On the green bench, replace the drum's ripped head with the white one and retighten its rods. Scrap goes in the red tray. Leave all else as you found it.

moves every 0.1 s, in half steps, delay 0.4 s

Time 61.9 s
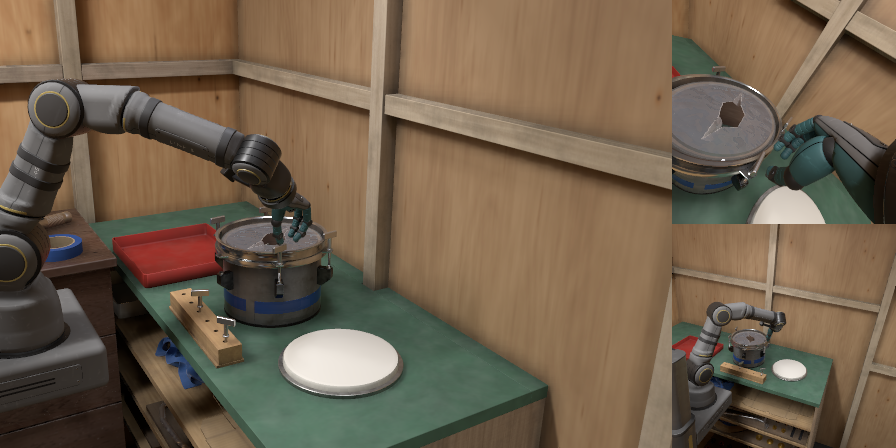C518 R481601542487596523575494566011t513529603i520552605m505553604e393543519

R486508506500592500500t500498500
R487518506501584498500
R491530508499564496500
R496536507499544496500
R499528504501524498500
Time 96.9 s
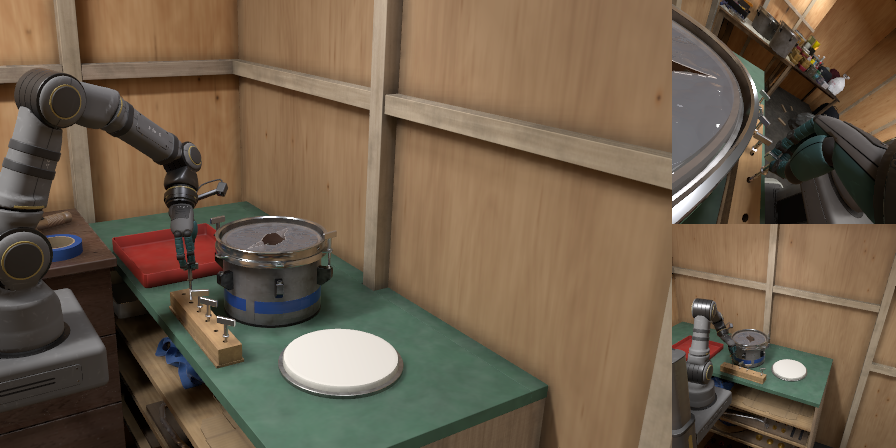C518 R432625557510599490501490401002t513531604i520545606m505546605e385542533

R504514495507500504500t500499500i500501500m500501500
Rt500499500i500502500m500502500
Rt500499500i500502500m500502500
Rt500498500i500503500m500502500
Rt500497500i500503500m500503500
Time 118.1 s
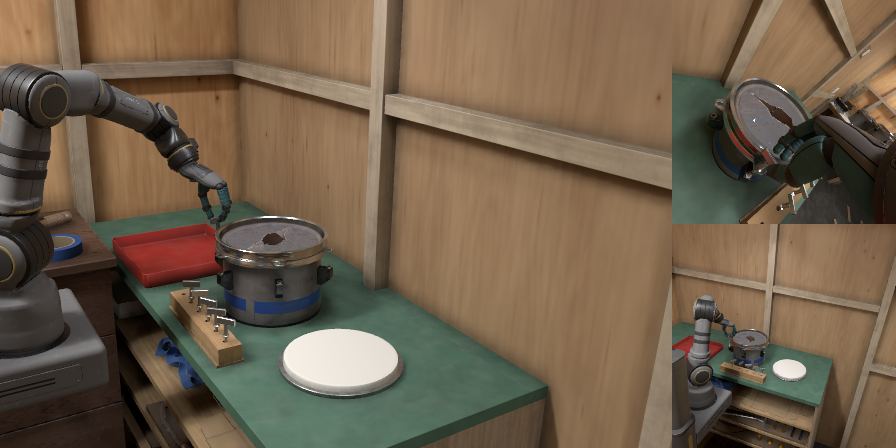C518 R441608583508600505588495452014t513526604i520553605m505553605e381539523

R509496497503424499500
R509494497503424499500
R509496497503424499500
R509496497500424500500t497502499
R509498497500424500500t495503499
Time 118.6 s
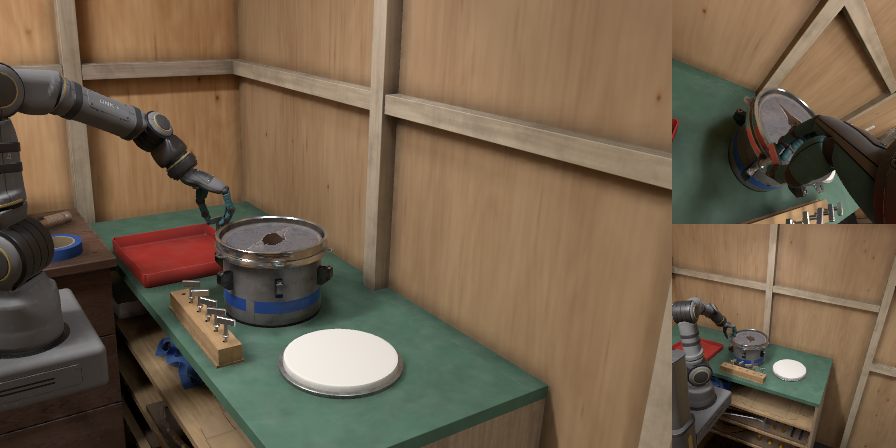C518 R442609582505600508600495497016t514524605i520553605m505553605e361539524

R509498499500424500500t493504499
R509500499500424500500t492505499
R508500501500424500500t493505499i501498500
R508502502500426500500t496504499i500499500
R507500504502446501500
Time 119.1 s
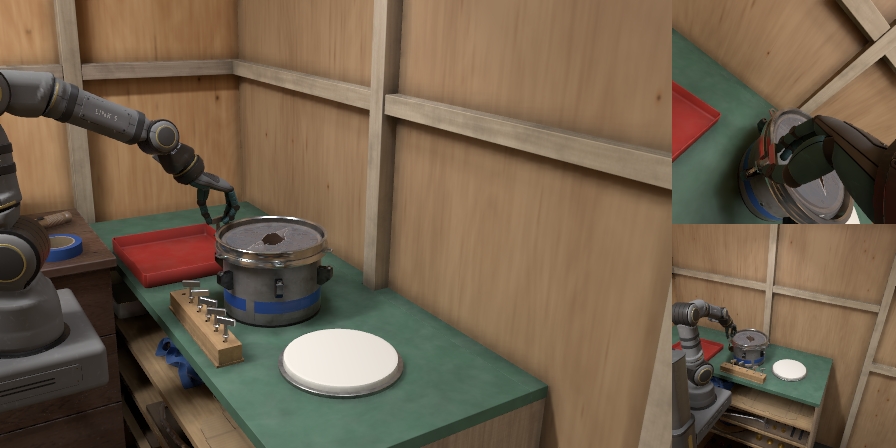C518 R443609582500600510588495547018t516523605i520554605m505553605e362538518

R503500503502468501500t499502499i500501500
R501500503
Rt501501500
hold
Rt502500500
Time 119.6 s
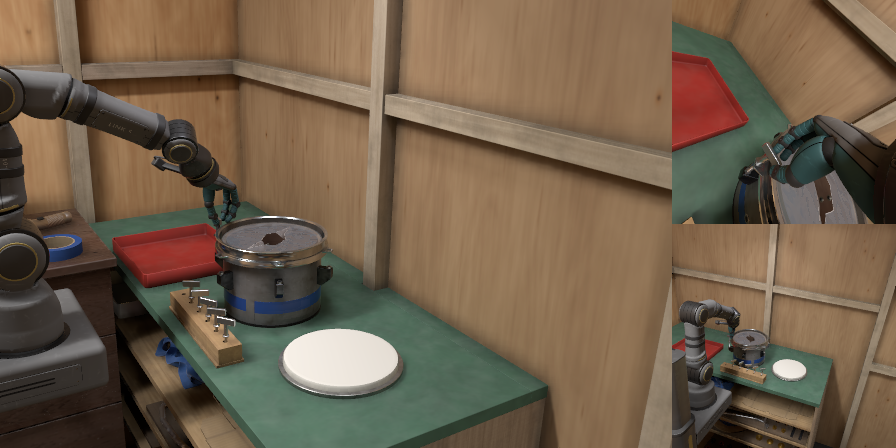C518 R444609582497599509561495579013t510527604i520553605m505553605e369538517

R510500503t502494500i500505500m500506500
R524496510t502490500i500507500m500508500
R537496522t501492500m500506500
R541496534
R530498545
R508498553t500501500
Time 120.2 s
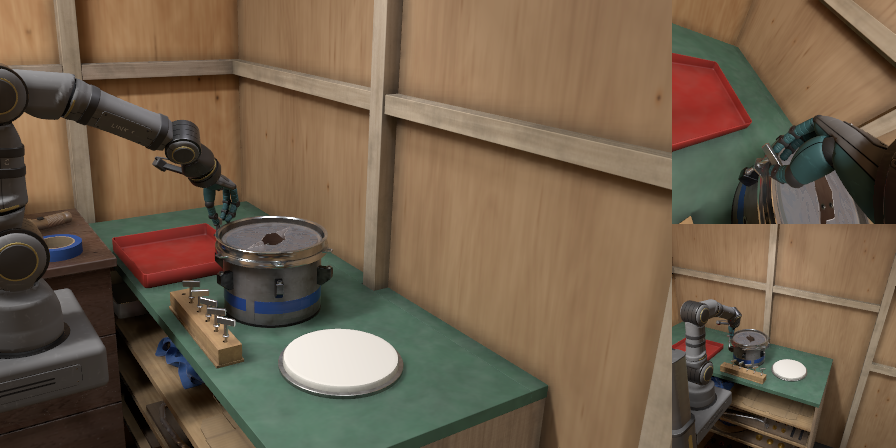C518 R444609582496599510559495580019t512524604i520556605m505556605e370538517

R483500547t500502500
R460500533t501503500
R451500507
R452498480t503502500
R471498459
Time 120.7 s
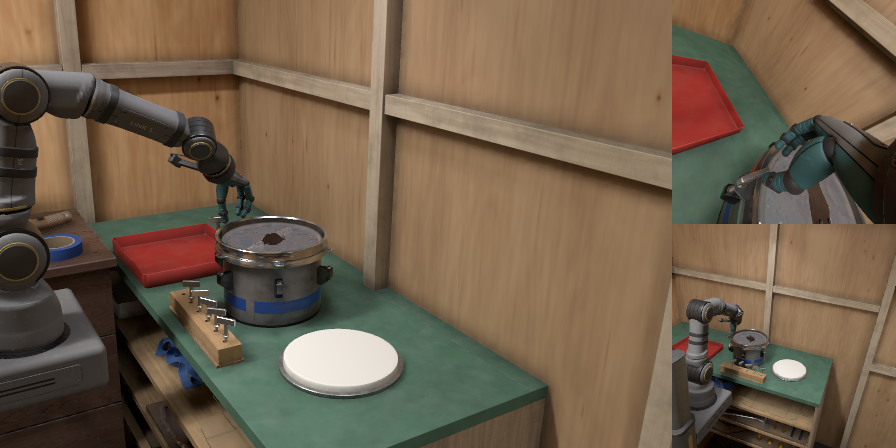C518 R450608590496599509559495580032t512516604i520560605m505560605e377538522

R496498446t502499501
R524500453t501498501
R543500470t500497501
R552500496t498497500
R550500522
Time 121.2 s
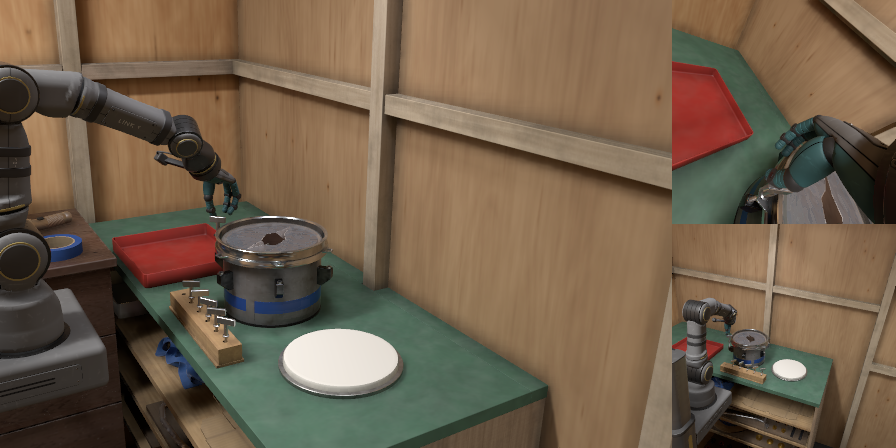C518 R442608589496599510559494580027t514521604i520560605m505560605e370538518

R531500541t496500499
R504500552
R475498545t498503499
R456498526t500503500
R449498500t501503500
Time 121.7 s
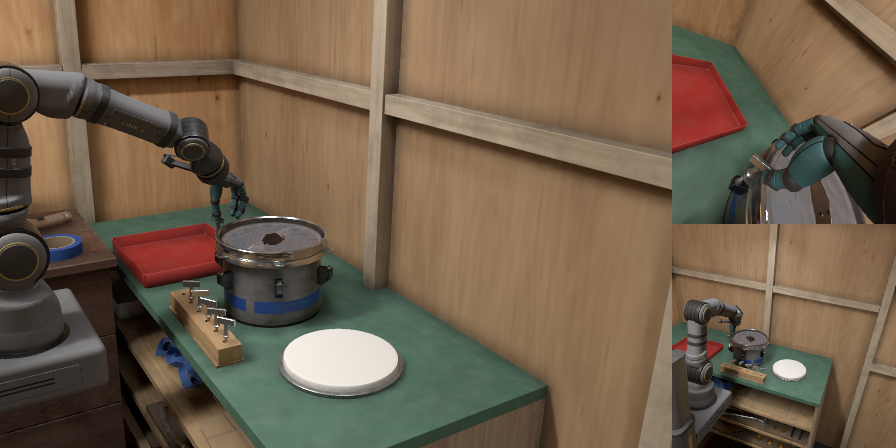C518 R449608586496599509559495580033t514515605i520560605m505560605e376538521

R456500473t503502500
R477500455
R503500446t503498501
R529500457
R548500476t500497501
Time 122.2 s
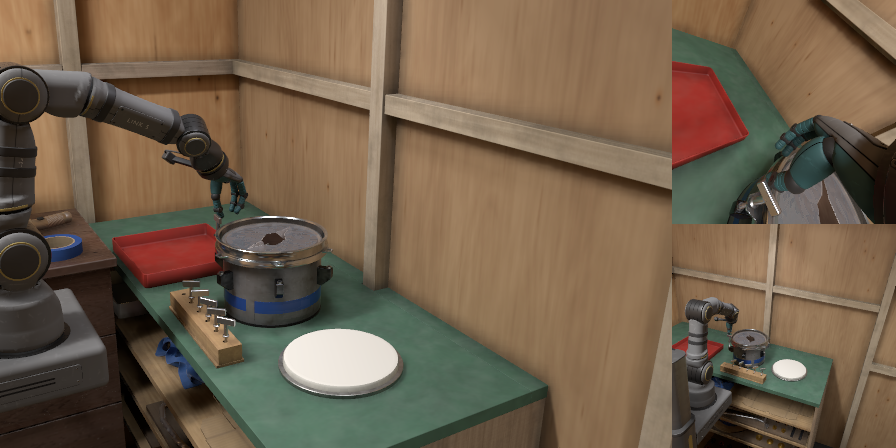C518 R444608592496599510559495580028t510520604i520560605m505560605e372538519

R554500503t498497500
R545498529
R523498545t497501500
R495498553
R470500541t499504500
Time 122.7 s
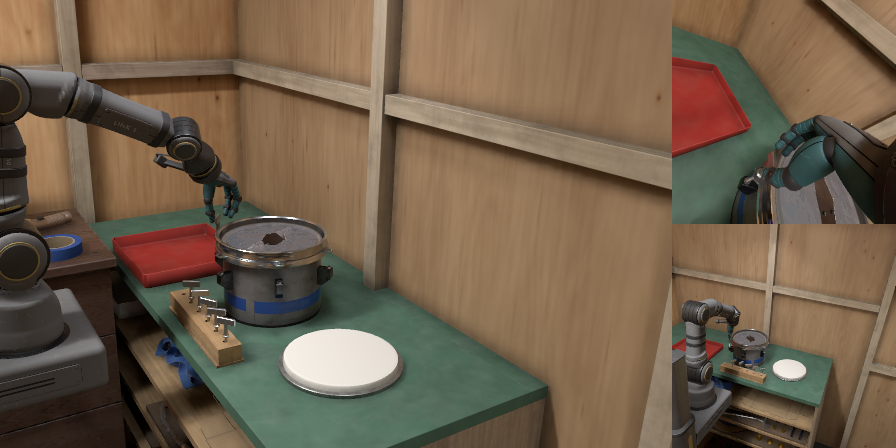C518 R446608585496599510559495580030t516517605i520560605m505560605e373538519

R451500520
R450500492t502503499
R460498466
R484500451t503499500
R511500447
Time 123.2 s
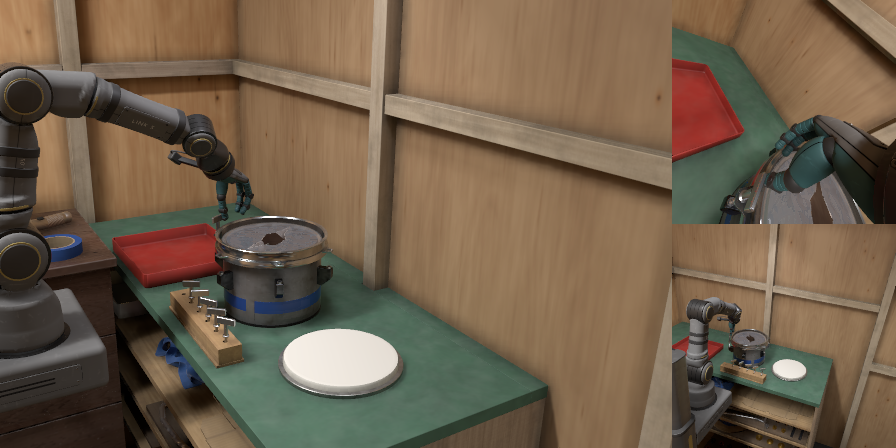C518 R447608592496599509559495580030t510517605i520560605m505560605e375538521

R536500461t501496500
R552500483t499496500
R551500510
R541500536t497499500
R516498549t497501500
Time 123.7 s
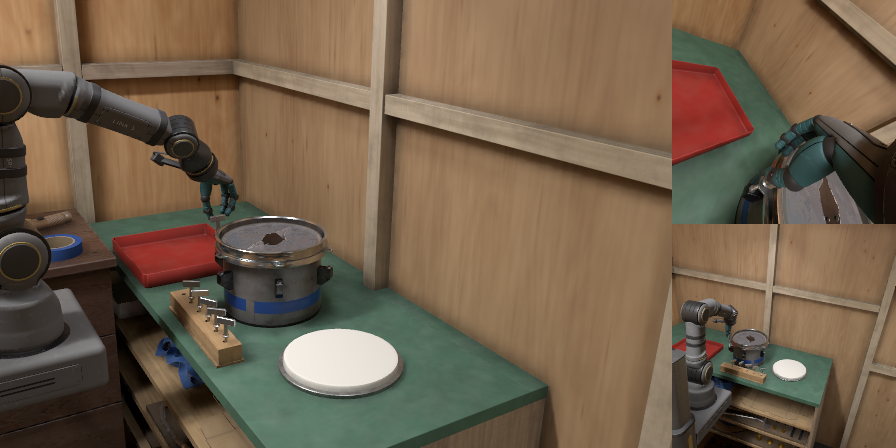C518 R442607586496599510559494580027t515521604i520560605m505560605e370538517

R488498551t498503500
R464498535
R450498511t501504500
R452500487
R466500462t503501500
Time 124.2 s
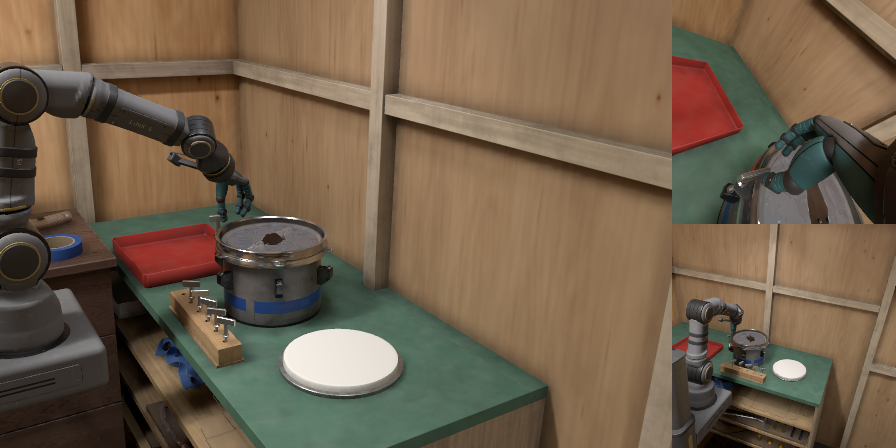C518 R450607590496599509559495580033t511515604i520560605m505560605e376538522

R491500451t503499501
R519500454t502497501
R531500468
R527500481
Rt499499500
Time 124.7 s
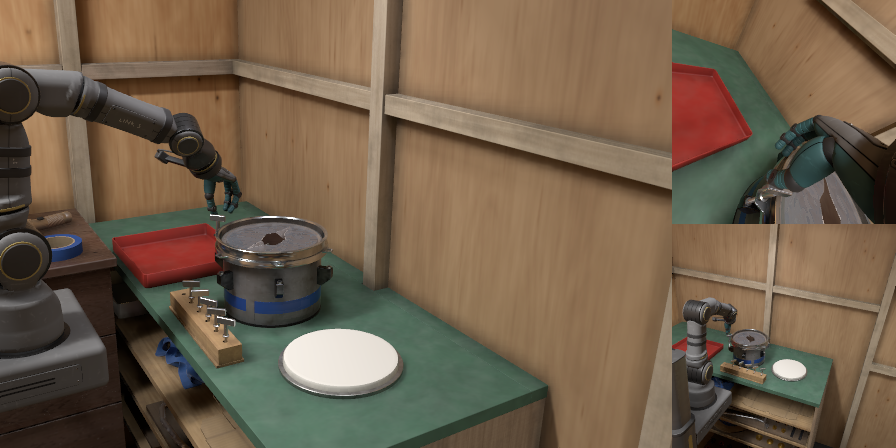C518 R442607590496599510559494580026t512521604i520560605m505560605e370538517

hold
hold
hold
R490502499t500504500i500497500m500497500
R480504498t500506500i500495500m500495500
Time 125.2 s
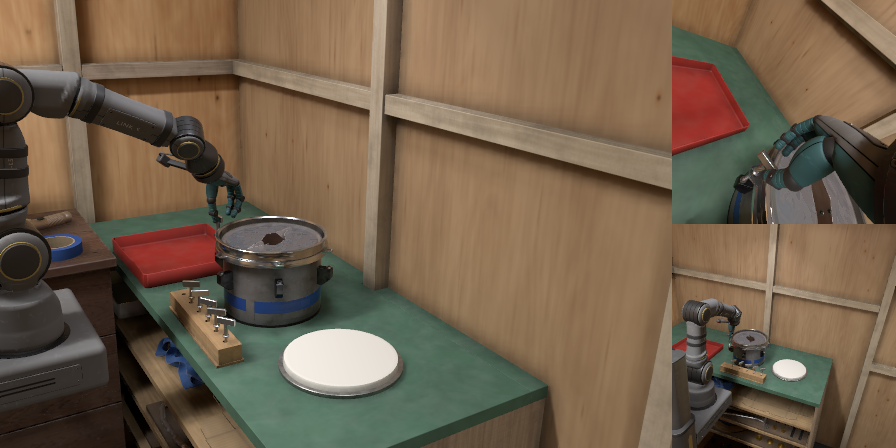C518 R445607584496599510559495580029t513518605i520560605m505560605e371538517

R478504497t500506500i500495500m500495500
Rt500506500i500495500m500495500
Rt500505500i500495500m500495500
Rt500506500i500495500m500495500
Rt500506500i500495500m500495500
Rt500506500i500495500m500495500
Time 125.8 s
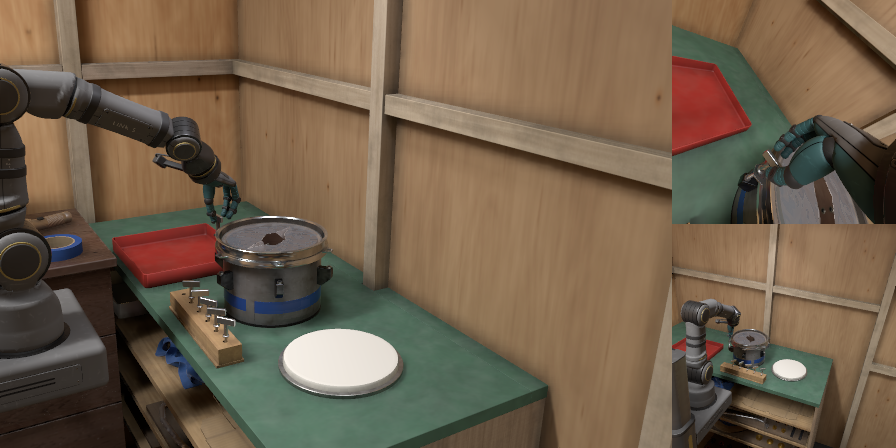C518 R443608584496599510559495580019t513524605i520555605m505555605e369538516

Rt500506500i500494500m500495500
Rt500501499i499494500m500495500
Rt500504498i499498499m500499499
R502500501t501509497i499497498m500498498
Rt501514496i499497498m499497498
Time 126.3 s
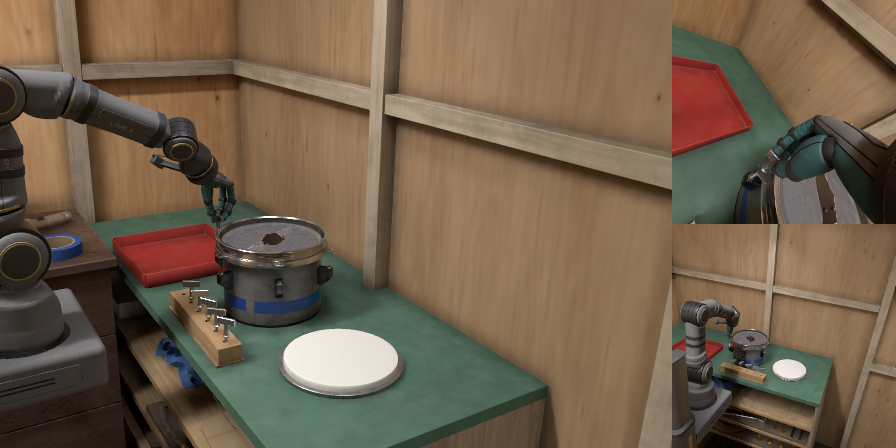C518 R442608584496599510559495580004t513531605i521548606m505548605e369538516

R502498501500494500500t502514495i499495498m499495497
R502498501498468499500t501513496
R502494501500444500500m500494497
R502476501500446500500i498494498
R504454501502464501500
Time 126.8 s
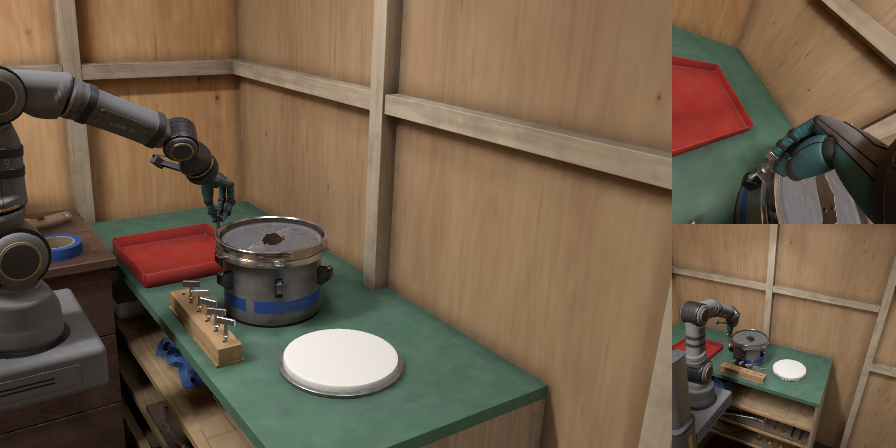C518 R442608584496599510559495580002t513533605i520547606m505547605e369538516

R502432501
R497422495500492500500
R474430471500482500500
R449454442500466500500
R433516422500454500500
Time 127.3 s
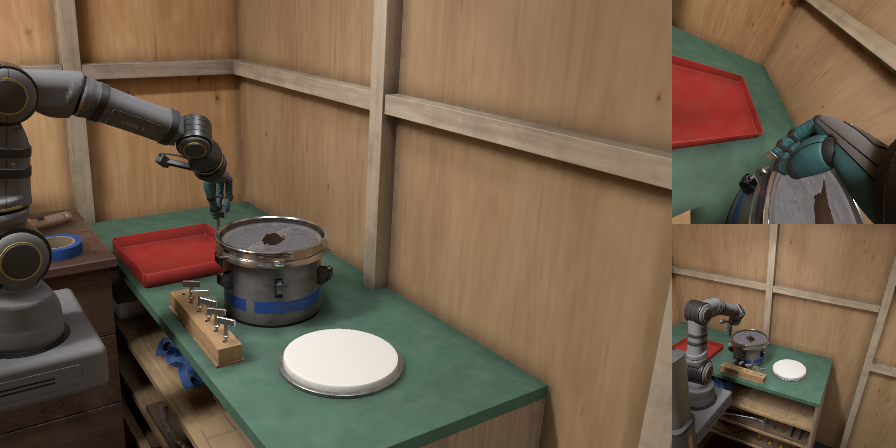C518 R442604584494599508536495593001t512533605i520547606m506547605e373538518

R430578418500452500500
R441626430499460502500
R456644448499468502500
R472628468499480502500
R485600482499488502500
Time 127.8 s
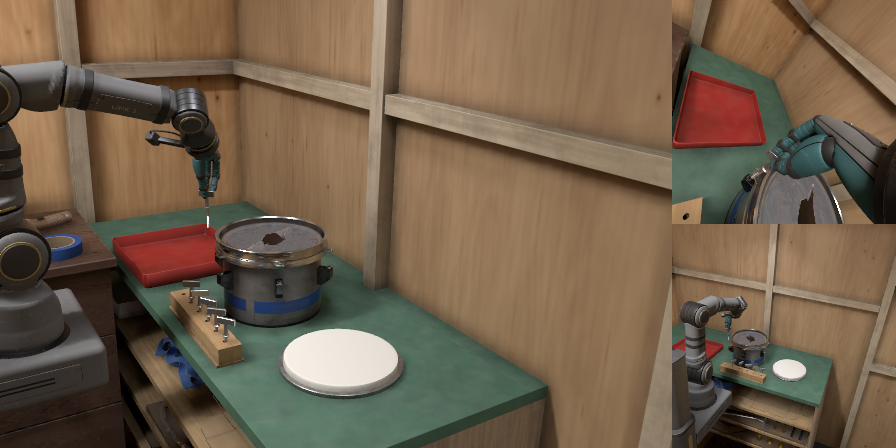C518 R435596576493600507518495598001t512533605i520547606m506547605e366538512

R492560491
R497530495
hold
R500502500498500499500
R502500501
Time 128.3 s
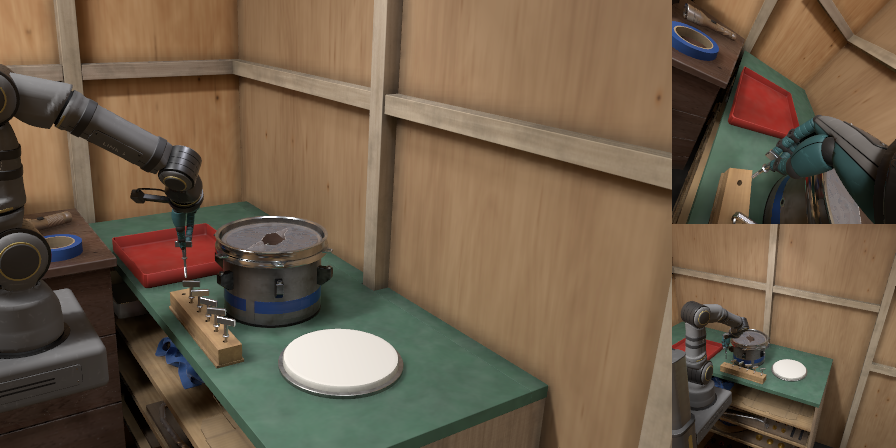C518 R427620567491599506500494600001t512533605i520547606m506547605e371538515

hold
hold
hold
R502514501499500502500
R502528501499500504500
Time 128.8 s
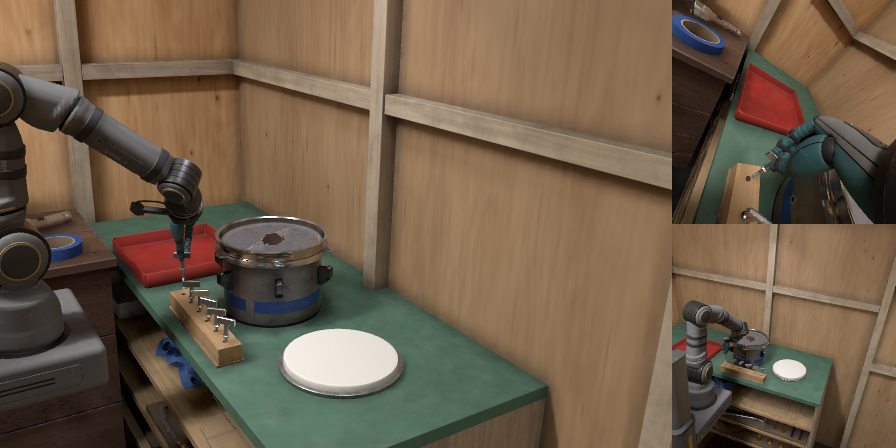C518 R427622567491599505499495600001t512533605i520547606m506547605e371538515

R503540497504500508500
R506542494510500509500
R507540490513500511500
R507538490514500509500t501509497i500495498m499495498
R504526493t500503499i500498499m500498499
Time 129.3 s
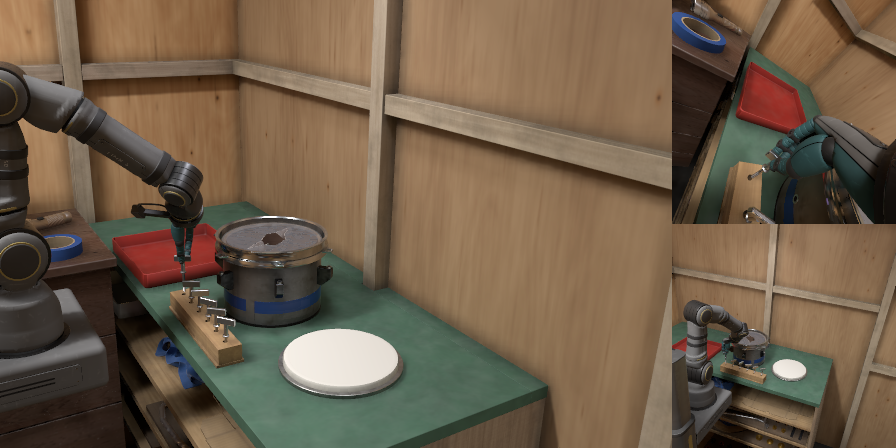C518 R427626567490599505499495600001t512533605i520547606m506547605e373538517

R504514495506500502500t500499500i500501500m500501500
Rt500499500i499502500
Rt500499500i499502500m500502500
Rt500498500i500503500m500503500
Rt500494500i500505500m500505500
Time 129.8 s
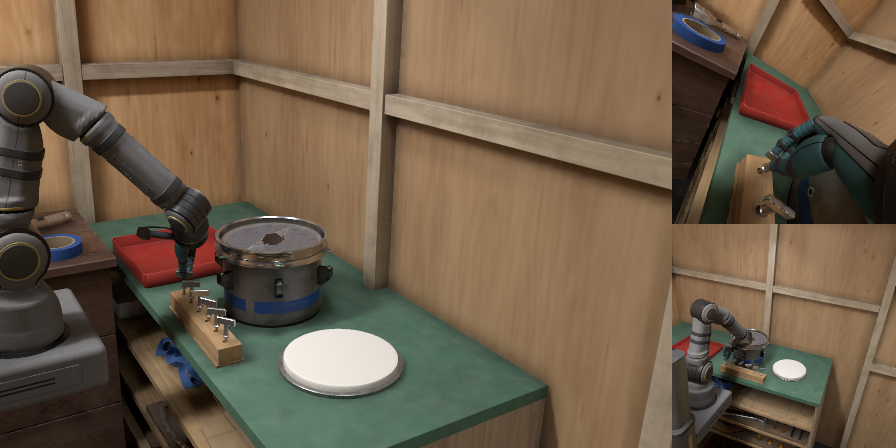C518 R428632566484598512500488599003t512532605i520548606m505548605e380539521

Ri500503500m500503500
Rt500497499i500501500m500501500
hold
hold
hold
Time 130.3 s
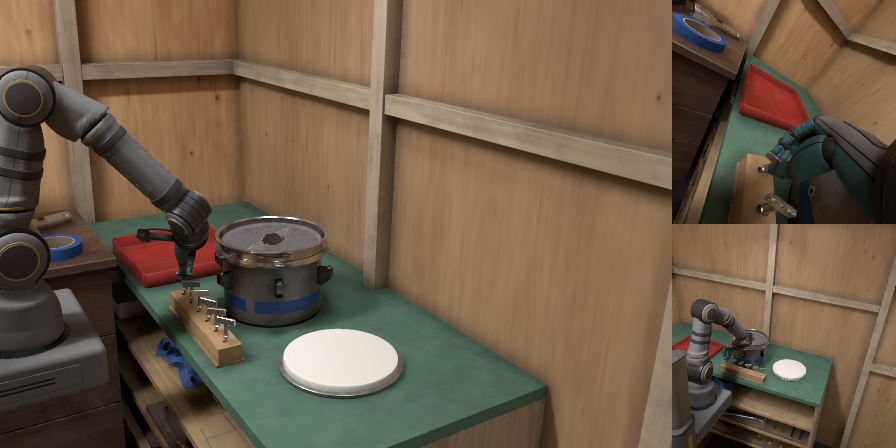C518 R428632565484598512500487599013t512527605i520553606m505553605e381539521

hold
R502480501
R502456501
R502424501
R500400500
R500382500
R500370500
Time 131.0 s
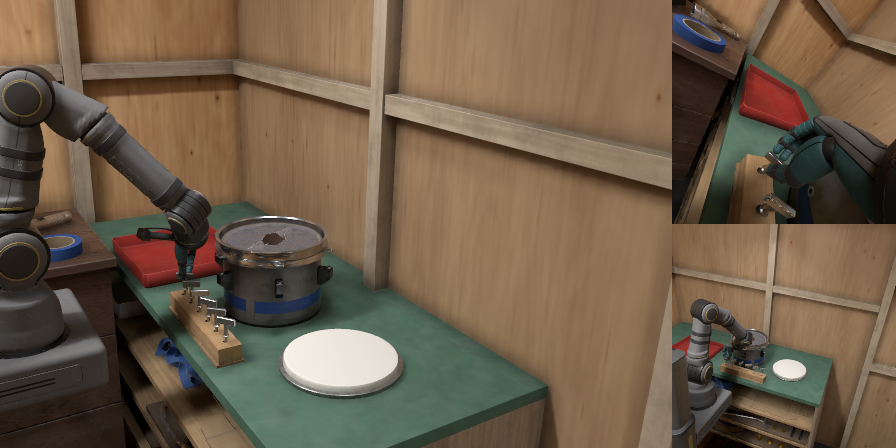C518 R428630565484598512500488599014t512526604i520553606m505553605e379539520

R503364499
R503364499
R501366498
R500374500
R500394500
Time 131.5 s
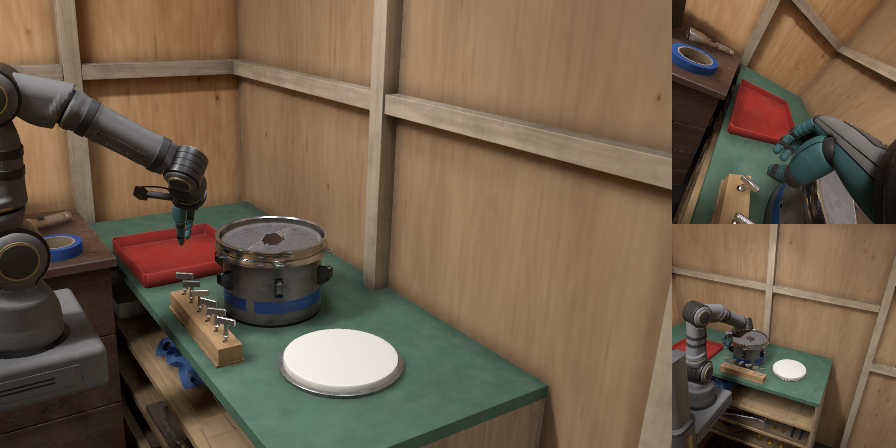C518 R428607566485598512500488599014t512526604i520553606m505553605e368538513

R502418501
R502450501
hold
hold
R503498499
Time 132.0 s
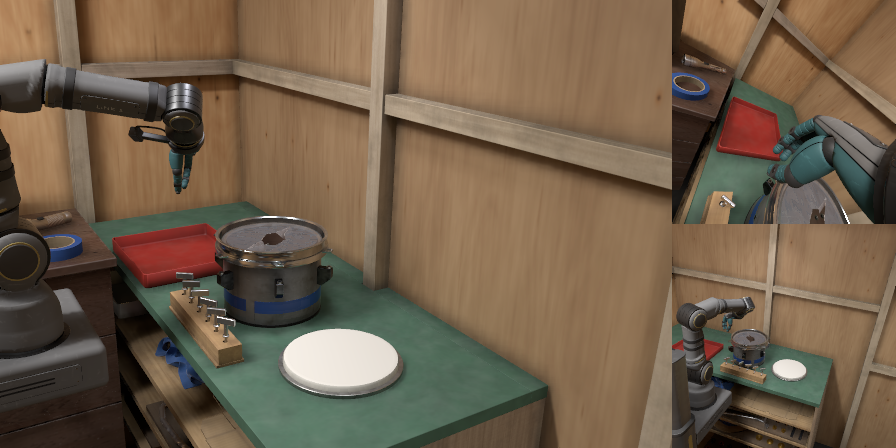C518 R428584565485598512500488599014t512526604i520553606m505553605e364538510

hold
hold
B501496500
B503486500
B506472500
B509457500
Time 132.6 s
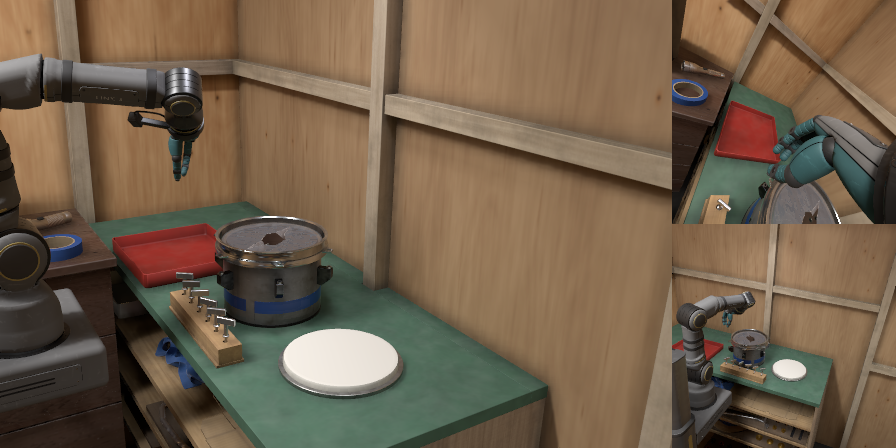C518 R428580565484598512500488599014t512526604i520553606m505553605e364538510

B511446501
B512440501
B513438501
B512441500
B511449500
